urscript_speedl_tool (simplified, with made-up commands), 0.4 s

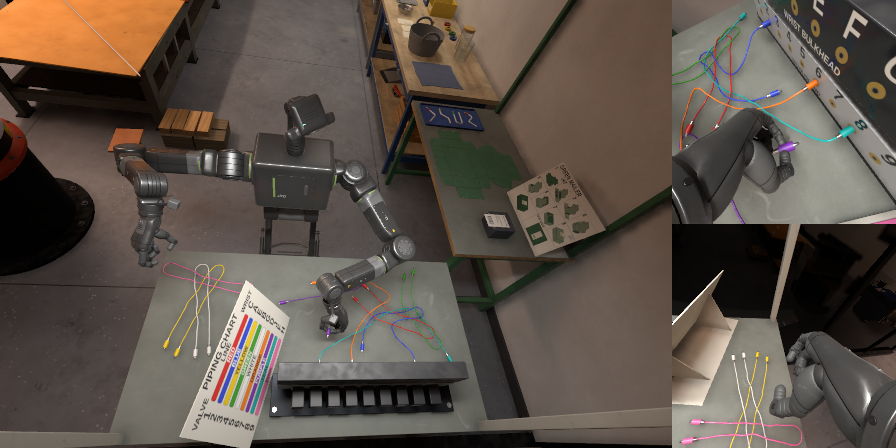R -385 888 441, 31 94 -16, -47 1 -88, 25, tips 16 19 106, 16 74 108, 6 44 74, -10 40 66, -21 39 60. L 141 1123 309, -39 86 -31, -92 -39 8, 1, tips 17 -34 106, 19 -57 107, 6 -45 63, -10 -42 56, -22 -42 51. Base. Camera 2057, 12 81 57, 99 -15 0

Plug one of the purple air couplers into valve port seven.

right: speedl(in_tool([0.001, 0.001, 0.000, 0.00, 0.00, 0.00]), a=5)
right: rq_move(188)
right: set_thumb([0.000, 0.000, 0.000])
right: set_index([0.000, 0.000, 0.000])
right: set_middle([0.000, 0.000, 0.000])
right: set_ring([0.000, 0.000, 0.000])
right: set_little([0.000, 0.000, 0.000])
left: speedl(in_tool([0.116, -0.086, 0.072, 0.01, 0.14, -0.33]), a=5)
left: rq_move(255)
left: set_thumb([0.000, 0.000, 0.000])
left: set_index([0.000, 0.000, 0.000])
left: set_middle([0.000, 0.000, 0.000])
left: set_ring([0.000, 0.000, 0.000])
left: set_little([0.000, 0.000, 0.000])
set_base([0.000, 0.000, 0.000])
